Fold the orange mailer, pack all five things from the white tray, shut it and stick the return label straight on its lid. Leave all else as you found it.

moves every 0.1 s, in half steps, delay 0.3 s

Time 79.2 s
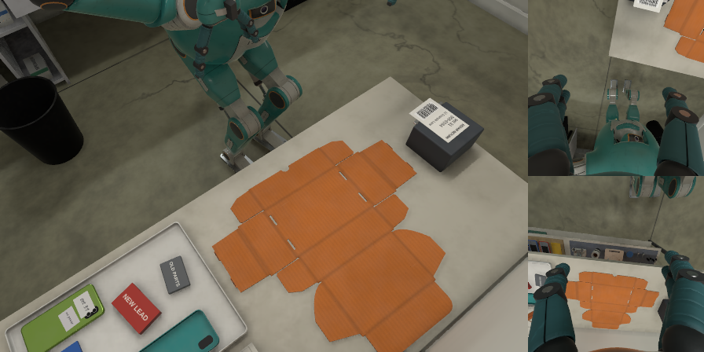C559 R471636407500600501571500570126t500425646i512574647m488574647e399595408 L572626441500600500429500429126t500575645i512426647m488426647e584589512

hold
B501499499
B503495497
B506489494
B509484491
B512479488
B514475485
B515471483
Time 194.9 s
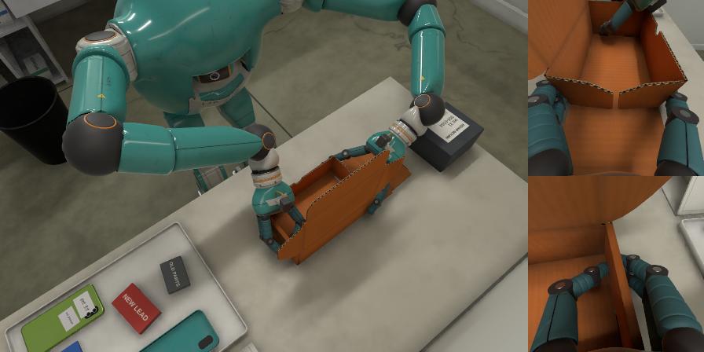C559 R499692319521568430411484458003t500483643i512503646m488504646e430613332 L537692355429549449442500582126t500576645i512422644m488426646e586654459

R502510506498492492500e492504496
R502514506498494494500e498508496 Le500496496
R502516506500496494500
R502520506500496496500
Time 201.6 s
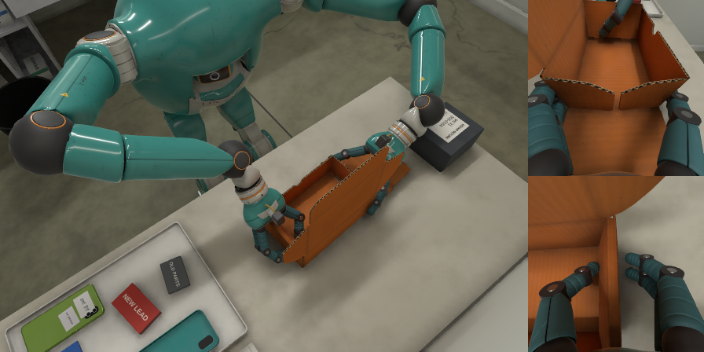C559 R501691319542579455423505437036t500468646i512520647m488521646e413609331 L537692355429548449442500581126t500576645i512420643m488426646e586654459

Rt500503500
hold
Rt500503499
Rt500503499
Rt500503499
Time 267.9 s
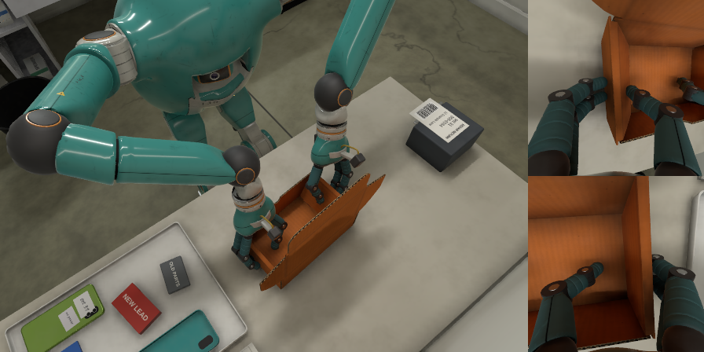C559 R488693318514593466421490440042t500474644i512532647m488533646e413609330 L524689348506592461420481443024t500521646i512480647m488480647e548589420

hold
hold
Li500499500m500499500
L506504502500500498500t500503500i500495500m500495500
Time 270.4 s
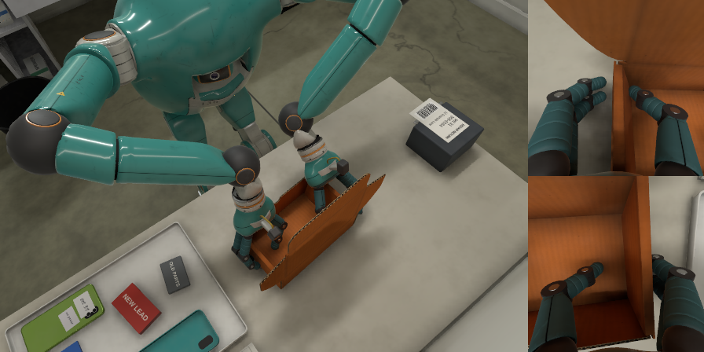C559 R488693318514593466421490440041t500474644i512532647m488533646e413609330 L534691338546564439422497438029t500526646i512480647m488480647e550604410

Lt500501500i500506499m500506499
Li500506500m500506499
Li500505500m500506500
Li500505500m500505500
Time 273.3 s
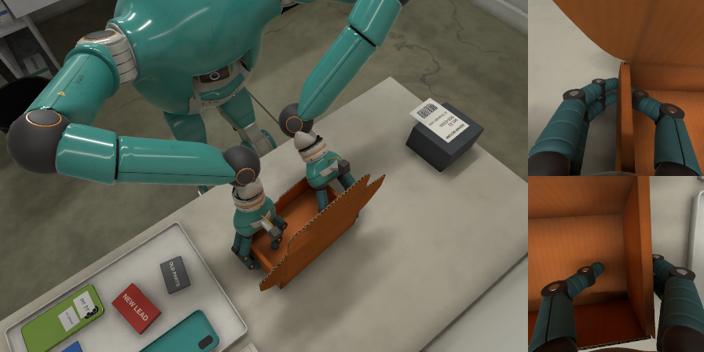C559 R488693318514593466421490440041t500474644i512533647m488533646e412609330 L535692338549563440423500437004t500518643i512497645m488497645e550605409

L496534494500498496500t500498499i500504498m500505498
Lt500499500i500504499m500504499
Li500503499
Lt500499500m500504499
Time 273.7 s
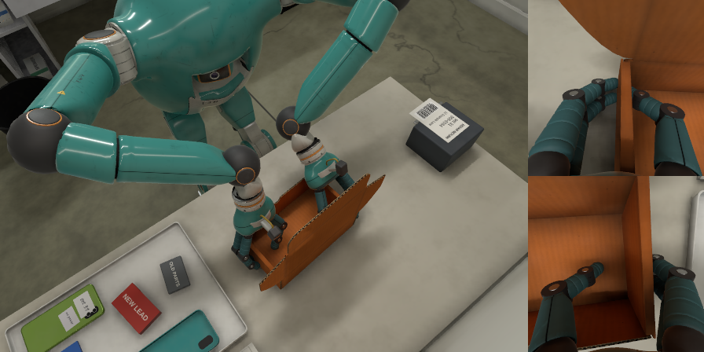C559 R488693318514593466421490440041t500474644i512533647m488533646e413609330 L535693338551561440423500436005t500518643i512496645m488496645e549606408

hold
L498528494496498492500t500500501i500503499
L500520494498498494500m500504498
L500510496500498496500
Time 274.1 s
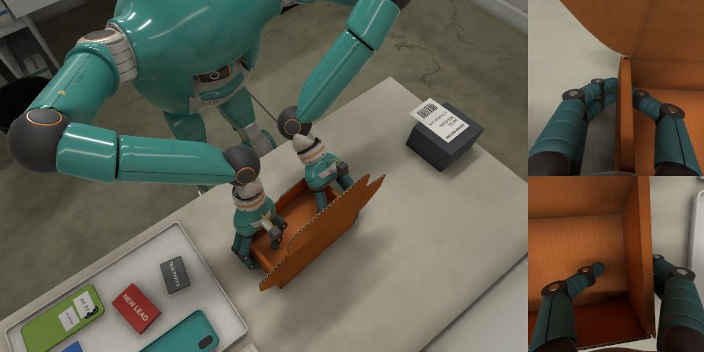C559 R488693318514593466421490440041t500475644i512533647m488533647e413609330 L535694338549564440423499436006t500519644i512495646m488495646e549606408

L500500496498498496500t500500499e488494494
L498492496498500498500t500500499
L498492496
hold
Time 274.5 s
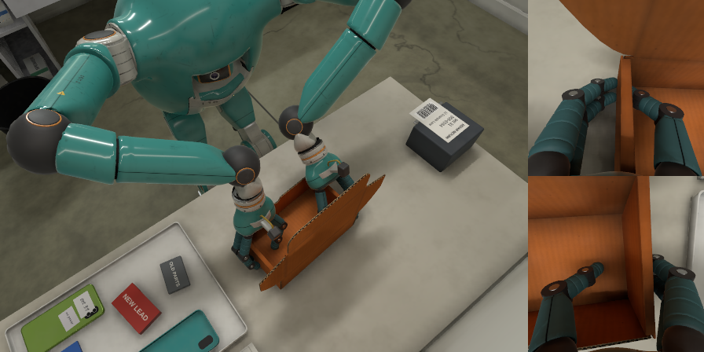C559 R488693318514593466421490440041t500474644i512533647m488533646e413609330 L535694338548566441423499436007t500519645i512495646m488495646e550606409

Lt500499500i500505499m500505499
L498498498500500498500
hold
L498498496t500498500i500504498
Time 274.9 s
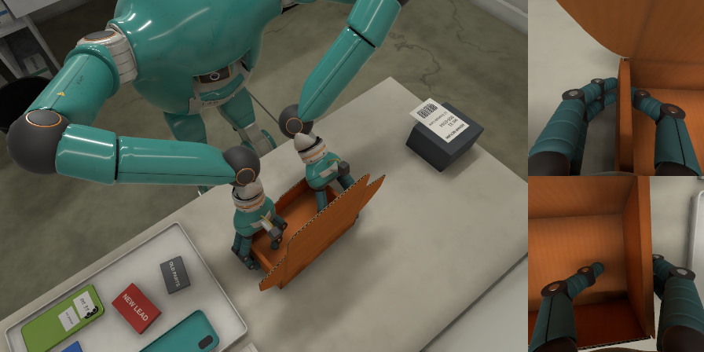C559 R488693318514593466421490440041t500474644i512533647m488533646e412609330 L535693338548565441423500436008t500520644i512495646m488495646e549605409

Lt500499500i500503499m500503499
Li500501500m500501500
Lt500501500i500499500m500499500
Lt500503500i500498500m500498500
L500498496t500504500i500497499m500497499
Lt500505500i500496499m500496499
Lt500510501i500481499m500485499
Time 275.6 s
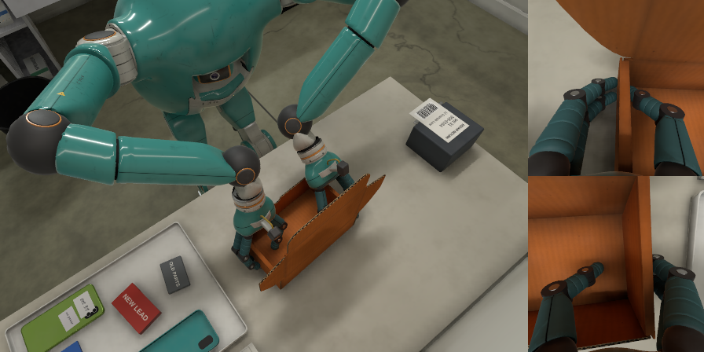C559 R488693318514593466421490440041t500474644i512533647m488533646e412609330 L535693338549565442423500436008t500520645i512494647m488495648e549605409

Lt500507501i500483500m500483500
Lt500503501i500487500m500486500
Lt500498500m500493500
Lt500495500i500499500
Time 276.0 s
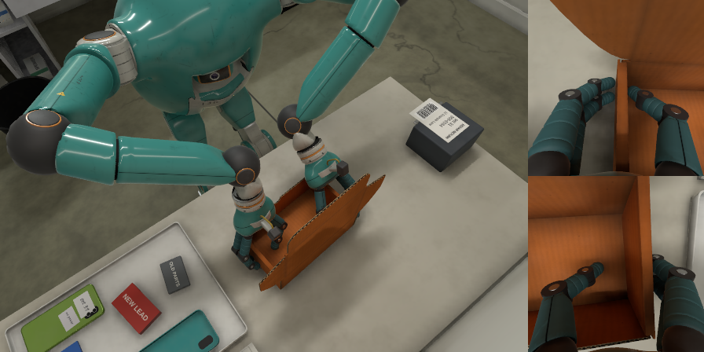C559 R488693318514593466421490440041t500474644i512533647m488533646e412609330 L534692338549565441423500436026t500528645i512484647m488486647e549604409

hold
L500500498
hold
hold
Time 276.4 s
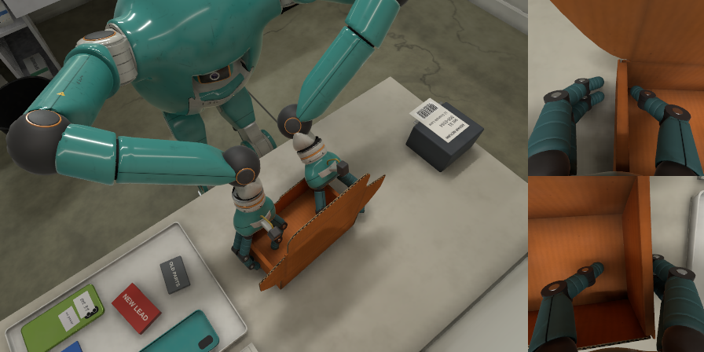C559 R488693318514593466421490440041t500474644i512533647m488533646e412609330 L535692338549565441423500436035t500528646i512476647m488476647e549604409

hold
hold
hold
L502504498
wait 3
L498500500t500509500i500492500m500492500
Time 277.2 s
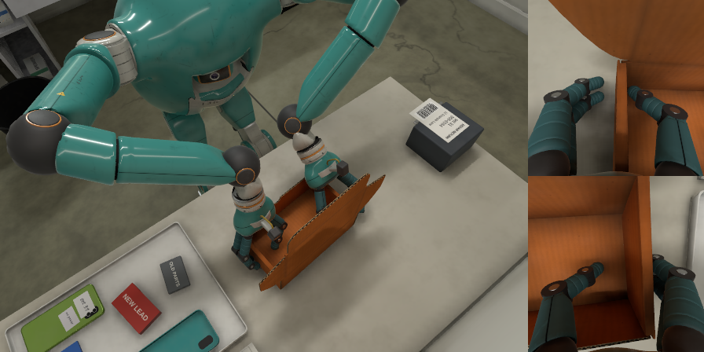C559 R488693318514593466421490440041t500474644i512533647m488533646e413609330 L534692338549565441423500436032t500525645i512476647m488476647e549604409

L496498502t500512500i500488500m500488500
L494496502
L494496500
hold
hold
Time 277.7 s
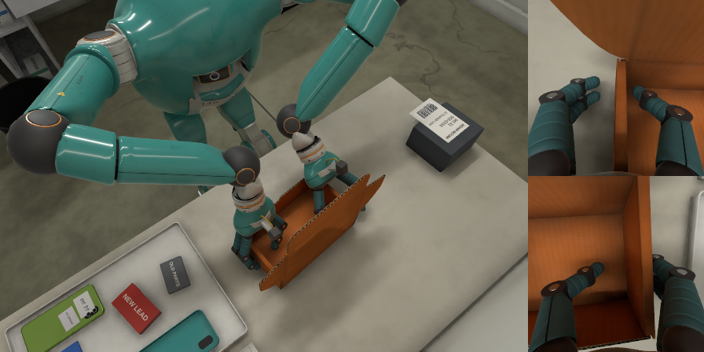C559 R488693318514593466421490440041t500474644i512533647m488533646e412609330 L534692338549565441423500436048t500533646i512468647m488468647e549604409

hold
L494486510510500508500e516494516
L487472520520500517500e531486531
L485466522525500521500e527478535
L485466520527500521500
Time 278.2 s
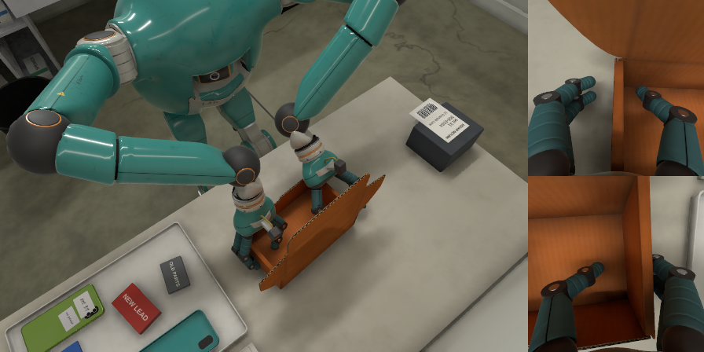C559 R488693318514593466421490440041t500474644i512533647m488533646e412609330 L533691338549565441423500436055t500537645i512464647m488464647e548604409

L486466516527500521500
L488466514525500521500
L492466516525500521500
L498464518525500519500
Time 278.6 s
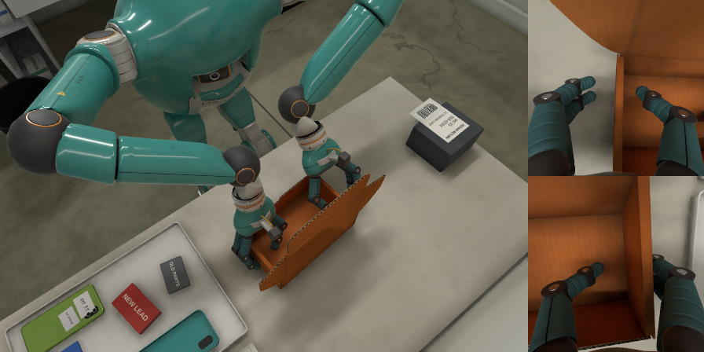C559 R488693318514593466421490440041t500474644i512533647m488533646e413609330 L530685344539580454423500436056t500537645i512464647m488464647e553600415

L519468528516500516500
L535474537508500508500
L529486527504500504500
L510496508
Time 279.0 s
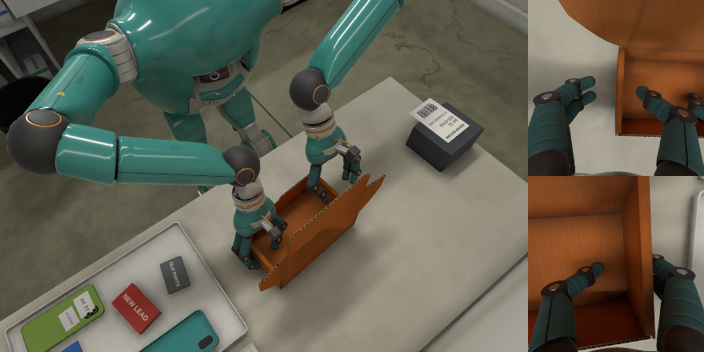C559 R488693318514593466421490440041t500474644i512533647m488533646e413609330 L528676348524593471423500436056t500537645i512464647m488464647e558597423

hold
hold
L502518498
L502532498e496506490
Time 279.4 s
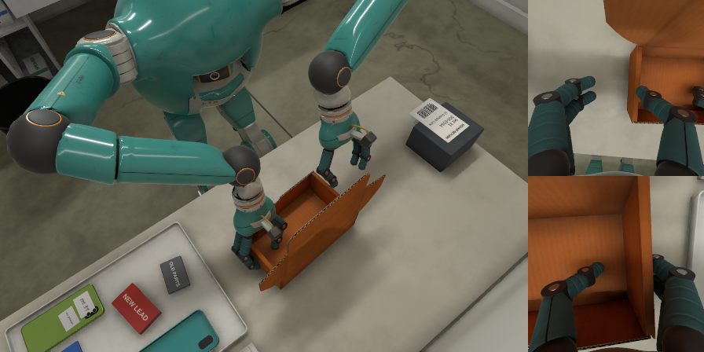C559 R488693318514593466421490440041t500474644i512533647m488533646e412609330 L532673353521594473423499437056t500537645i512464647m488464647e562597427

L500532498
L500524498
L502522500
L504526502
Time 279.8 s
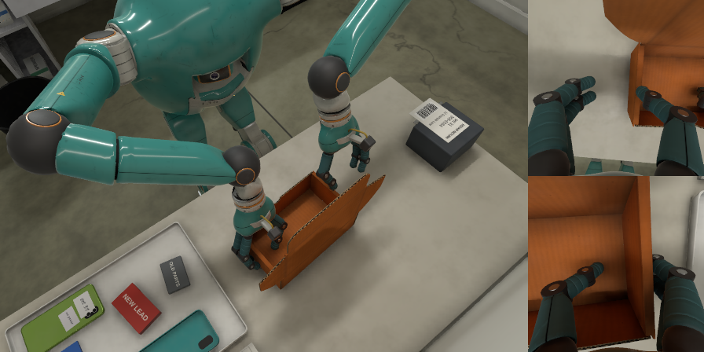C559 R488693318514593466421490440041t500474644i512533647m488533646e412609330 L532677353522594473423500436056t500537645i512464647m488464647e561597426

L504530502
L504532502t500502501
hold
Lt500503502
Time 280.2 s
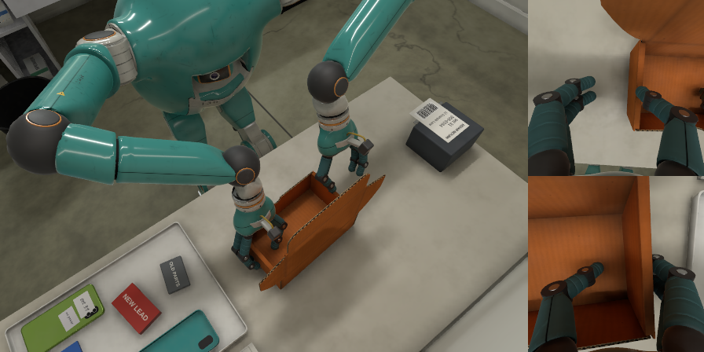C559 R488693318514593466421490440041t500474644i512533647m488533646e413609330 L532679353521593471423498437055t500536645i512464647m488464647e562598426

L506526504508500496500
Lt500503502
R498510498i500498500m500498500 L504520502t500503502
R494480496t500492502i500501500m500501500 L504488502t500503503
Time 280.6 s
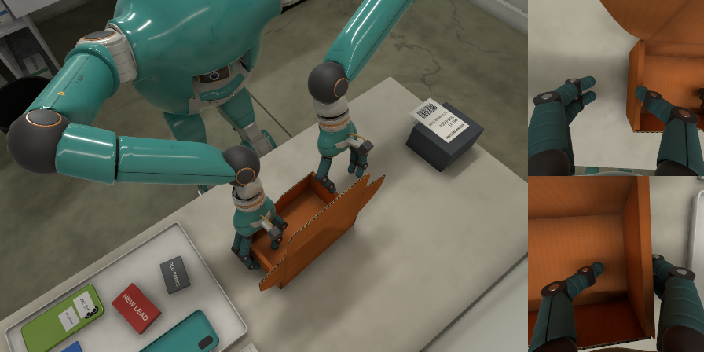C559 R488693318514593466421490440042t500474644i512533647m488533646e413609330 L532680353520593470423497437055t500536644i512464647m488464647e562599426

R492444492t500488502i500505500m500505500 L508454506506502498500
R494414492t500487500i500509499m500509500 L531448521496506500500t500502501e533498549
R492410496i500508500 L557464541490512504500t500499499e562518584
R484422490506500502500t500494500 L573482548488514508500t500498498e565526602
R469438481514500506500 L575486546486514510500e555526611
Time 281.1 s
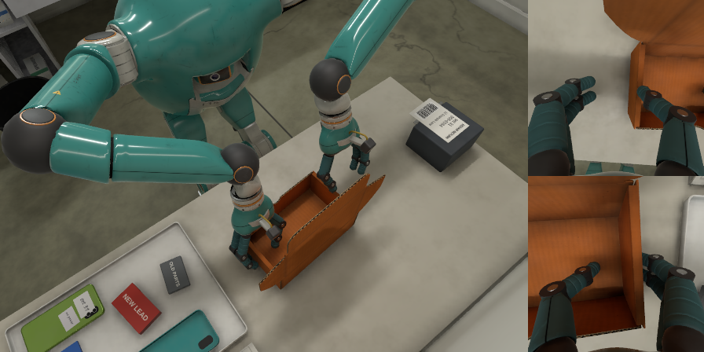C559 R487688317513593467421489440049t500467646i512533647m488533646e410607331 L533676353520594472422498437058t500539647i512464647m488464647e562597428

R451458471520498507500i500501500 L571484546486514508500
R439480468526496507500 L571484548486514508500
R433492466528498507500e458512499 L571484548486514510500
R437494468526498507500e468508501 L567486544488514508500
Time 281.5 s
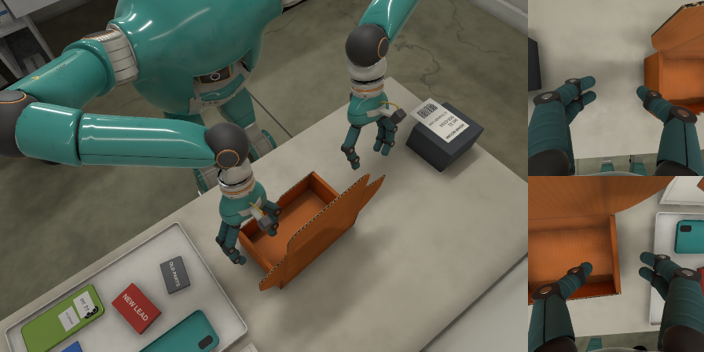C559 R483671315511595471421491439066t500458646i512541647m488541646e403602334 L547670362512592462417488445056t500537646i512464647m488464647e575602449

R461496479516498506500 L543492527492508504500
hold
hold
hold
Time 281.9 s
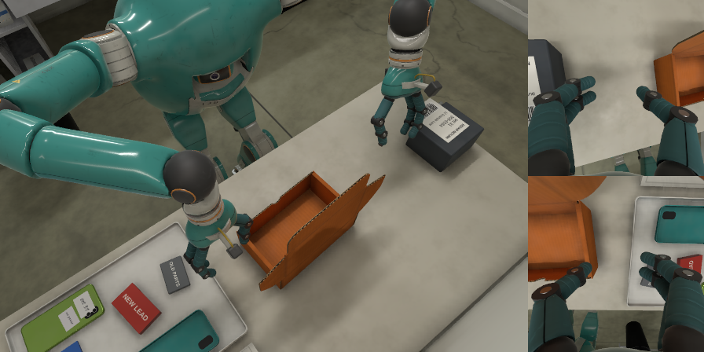C559 R470667309507599491423499436067t500457646i512541647m488541646e394604334 L562666372502588452413478456056t500537645i512464647m488464647e581609472

L500500500
B499497502
R500500500 B498490505
B497483509
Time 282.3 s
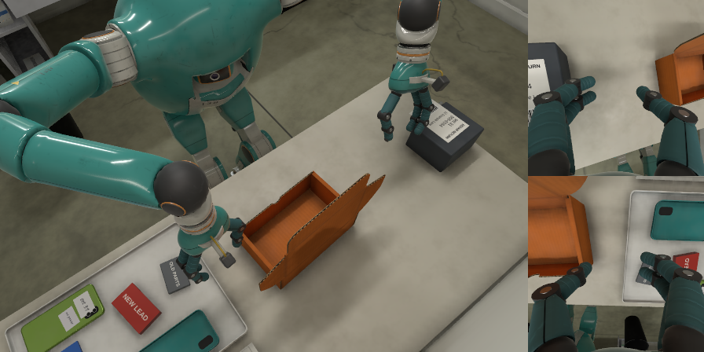C559 R468667308506600493423500436067t500457646i512541647m488541646e394604334 L563666373501587451413477457056t500537645i512464647m488464647e582610474

B496477512
B496472514
B495468515
B495466517
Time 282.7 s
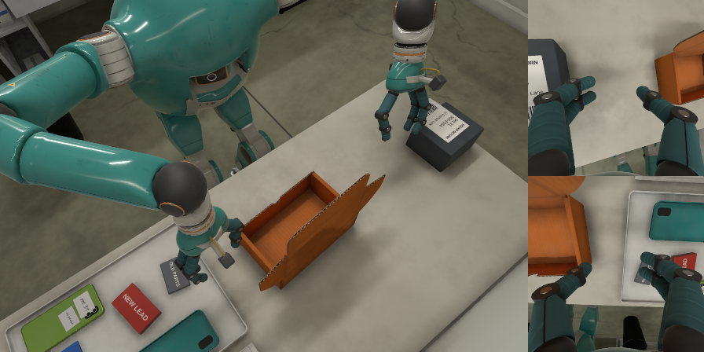C559 R467667307506600493424500435067t500457646i512541647m488541646e392604332 L561666374501587451413476456056t500537645i512464647m488464647e578610475

B495466517
B495468516
B495471515
B496476513
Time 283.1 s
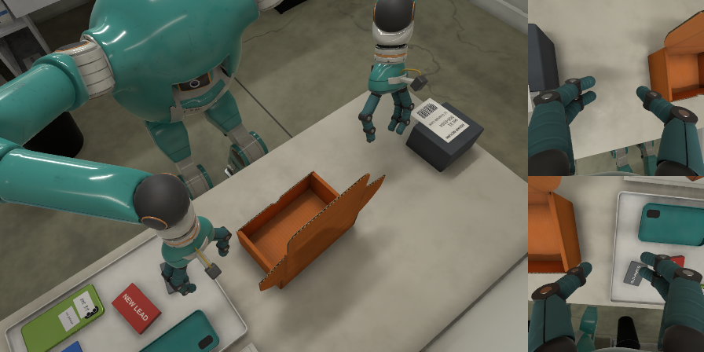C559 R461667302506600494428500431067t500457646i512541647m488541646e384604321 L551665373504587451416477451056t500537645i512464647m488464647e561610475

B497481510
B498487506
hold
hold
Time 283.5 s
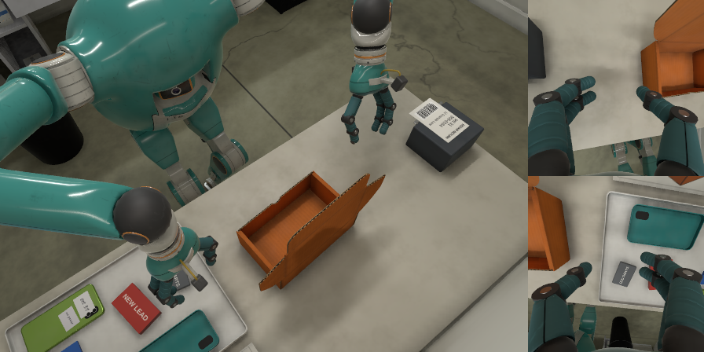C559 R456667298507600494431500428067t500457646i512541647m488541646e380604316 L544665373506587452418477448056t500537645i512464647m488464647e552610476

hold
hold
hold
hold
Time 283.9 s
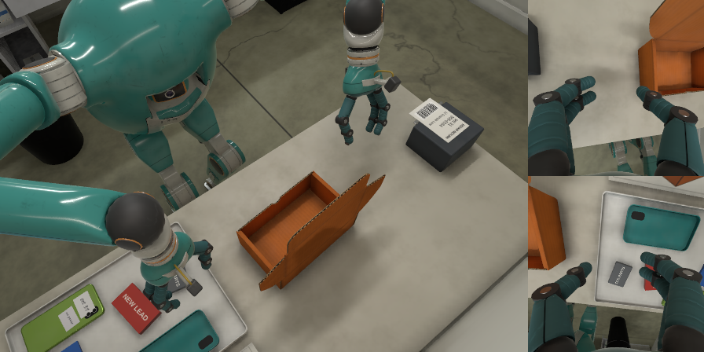C559 R455667297507600494431500427067t500457646i512541647m488541646e378604314 L542665373506587452418477447056t500537645i512464647m488464647e548610475

hold
R454504495502500502500
R408506488504498506500
R388508487506498506500
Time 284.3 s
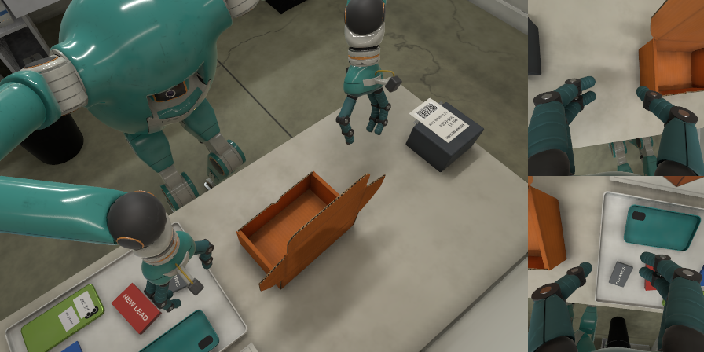C559 R455667297507600494431500427067t500457646i512541647m488541646e378604314 L542666373506587452418477447056t500537645i512464647m488464647e549610475

R390508489506498506500
R390508489504498506500
R398508489504498506500
R438504492504498506500
